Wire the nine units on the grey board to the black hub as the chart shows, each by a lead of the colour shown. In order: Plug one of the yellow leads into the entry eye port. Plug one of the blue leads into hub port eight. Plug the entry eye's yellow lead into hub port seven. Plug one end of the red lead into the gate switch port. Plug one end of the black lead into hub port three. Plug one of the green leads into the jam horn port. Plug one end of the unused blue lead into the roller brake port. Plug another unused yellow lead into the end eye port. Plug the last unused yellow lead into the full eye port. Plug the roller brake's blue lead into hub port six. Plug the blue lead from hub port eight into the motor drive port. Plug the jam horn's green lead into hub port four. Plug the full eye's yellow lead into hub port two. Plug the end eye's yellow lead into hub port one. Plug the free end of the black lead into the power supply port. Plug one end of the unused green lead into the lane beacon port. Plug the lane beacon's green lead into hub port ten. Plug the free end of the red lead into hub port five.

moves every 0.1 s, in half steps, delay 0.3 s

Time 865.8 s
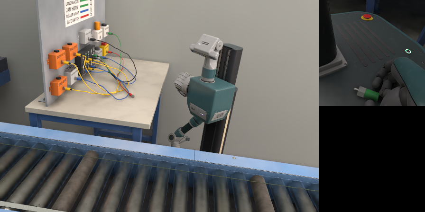C525 R570810655545588488474500403010t517529606i517565608m506544574r490540566l478539559e600705678

Rt500501500i501495500
Rt500502500i500495500
Rt500503500i499500500
Rt500502499i500497498m500500499l501500500
Rt501507496i502492495m500500497r500500497l501500498
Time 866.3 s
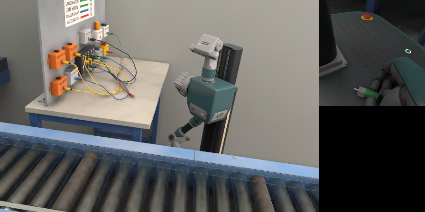C525 R570810655545588488474500403003t517533606i518558608m507544574r490540566l478539559e600705678

Rt501510494i502488493
Rm500500497r500500497l501500497
Rt501508496i502491495m500500497r500500497
Rt500505498i501494497m500500497r500500497l501500498
Rm500500497r500500497l500500498
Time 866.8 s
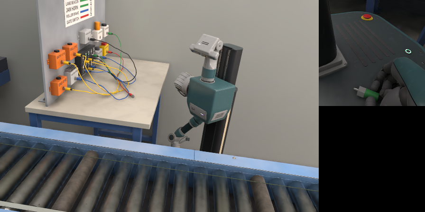C525 R570810655545588488474500403003t518533606i518558608m507544571r490540563l479539557e600705678

R501498498m500500497r500500497l500500498
R500492500m500500497l500500498
R500482507m500500497r500501497l500501498
R498470519
R496462548498502499500m500501497l500501499
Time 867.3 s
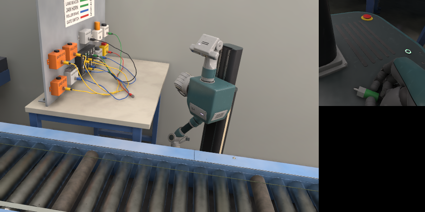C525 R570810655545588488474500403003t518533606i518558608m507544566r490540559l479539554e601705678

R495460576498506496500
R493464598499508494500r499501499l500501499e488482539
R493472605499508494500
R493478605498506493500r500501499l500501499
R493482605498506493500r500502499
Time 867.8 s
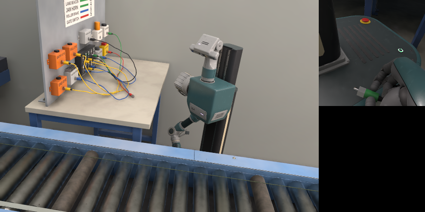C525 R569801669547587486471500404003t518533606i518558608m507545563r490541557l478541552e601699685

R493482605499506494500
R493482605499506494500
R494486594499506494500
R494490574499506494500
R497492543
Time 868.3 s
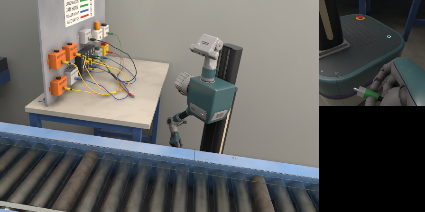C525 R568796697550584481465500406003t518533607i518558608m507545563r490543556l478542551e592697696

R499496517
hold
R498500499
hold
hold
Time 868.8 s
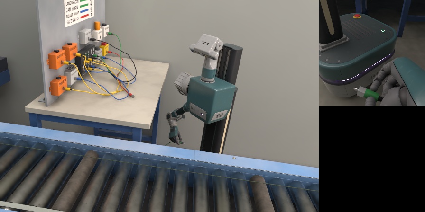C525 R568794707552583479463500407003t518533607i518558608m507545563r490543556l478542551e585697700

hold
R498500496
hold
hold
R500498500
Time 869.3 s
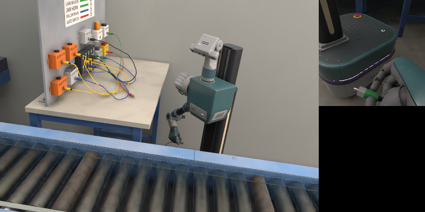C525 R567794707552583479463500407003t518533607i518558608m507545563r490543556l478542551e585698700

hold
hold
R500500500
R500506500
R498514499e498516499
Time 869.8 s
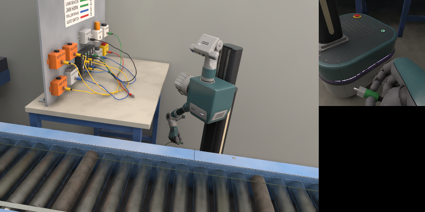C525 R567794707552583479463500407003t518533607i518558608m507545563r490543556l478542551e585698700

R500522497e500526500
R500532497e503534500
R500538500e499540502
R500548500e496548499
R500554500e491552498
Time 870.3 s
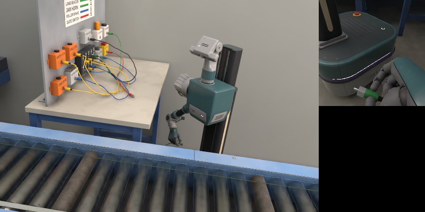C525 R567799707552583479463500407003t518533607i518558608m507545563r490543556l478542551e585702700

R500552497e493550500
R498544499e497546500
R500540500e500542500
R501542498e500544500
R501544498e498544499
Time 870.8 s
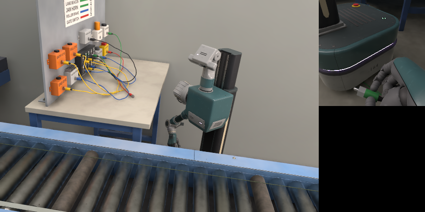C525 R567812707552583479463500407003t518533607i518558608m507545563r490543556l478542551e584715700

R500542500e500542500
R500542500e499544502
R500544500e497546500
R500542500e498544499
R500540500e500542500
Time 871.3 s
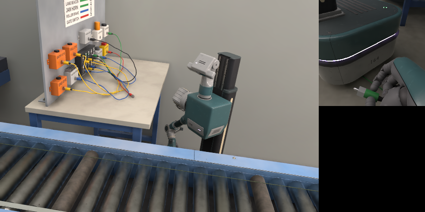C525 R567823707552583479463500407003t518533607i518558608m507545563r490543556l478542551e584726700

R501538498e502540501
R501538498e502540501
R500542500e497544500
R500542500e498544499
R498542499e497544500
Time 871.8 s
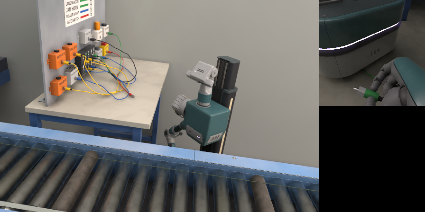C525 R567834707552583479463500407003t518533607i518558608m507545563r490543556l478542551e584737700

R500538500e500542500
R500540500e499542502
R500540500e500542500
R500544500e497544500
R500544500e497544500
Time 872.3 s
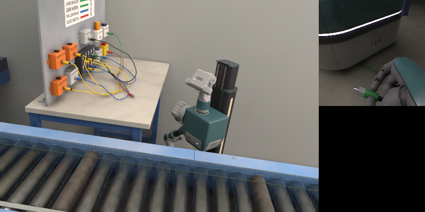C525 R567845707552583479463500407003t518533607i518558608m507545563r490543556l478542551e584748700

R498542499e500544500
R500542500e500544500
R501542498e500544500
R501540498e500542500
R500532500e504538501
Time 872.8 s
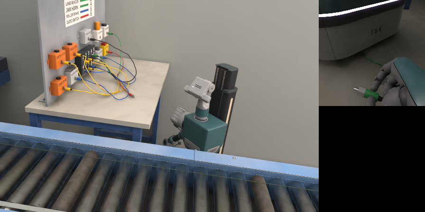C525 R567857707552583479463500407003t518533607i518558608m507545563r490543556l478542551e584759700

R500524500e509530502
R500514500e506518502
hold
hold
hold
